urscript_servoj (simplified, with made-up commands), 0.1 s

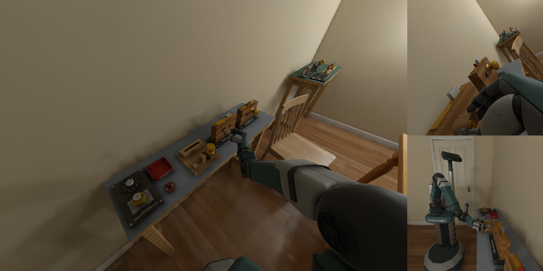R joints -53 25 117 -43 83, 430 548 120, -1 98 -19, 100 1 0, 25, tips 15 27 124, 22 66 125, 4 66 125. Torso joints 479. Base. Head 50 43. Camera -6 237 586, 47 56 -68, 77 -64 0
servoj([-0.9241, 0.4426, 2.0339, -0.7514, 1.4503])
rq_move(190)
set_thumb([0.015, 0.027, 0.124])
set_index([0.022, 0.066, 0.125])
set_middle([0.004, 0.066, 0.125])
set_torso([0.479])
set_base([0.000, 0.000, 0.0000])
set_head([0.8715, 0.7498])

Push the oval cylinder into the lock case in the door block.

servoj([-0.9236, 0.4449, 2.0312, -0.7515, 1.4507])
rq_move(230)
set_thumb([0.017, 0.042, 0.121])
set_index([0.020, 0.057, 0.123])
set_middle([0.005, 0.061, 0.123])
set_base([0.000, 0.000, 0.0002])
set_head([0.8693, 0.7498])
